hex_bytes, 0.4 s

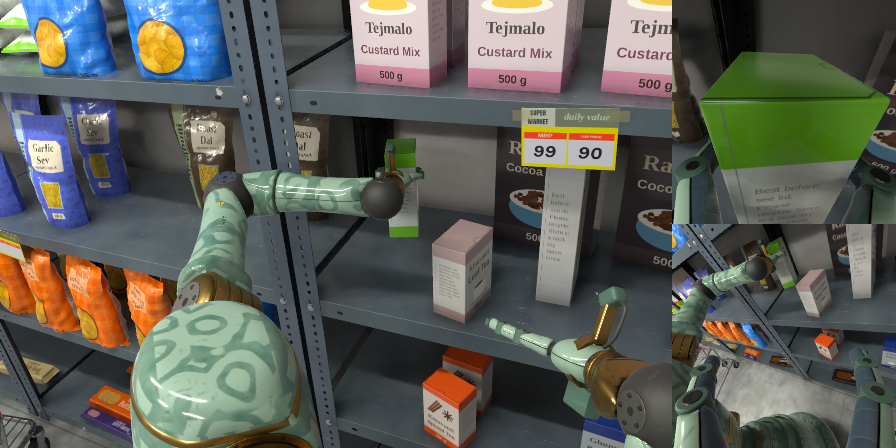R 159 393 441, -21 35 91, 92 37 7, 83, tips 0 -50 96, 0 49 97. L 75 460 985, 26 18 95, 96 0 -27, 49, tips 0 29 96, 0 -31 97. Camera 697, -5 49 87, 99 10 0

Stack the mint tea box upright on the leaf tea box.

801800802800800800000800800800800800800A23A8B56D56B7E687199E800800800800800800
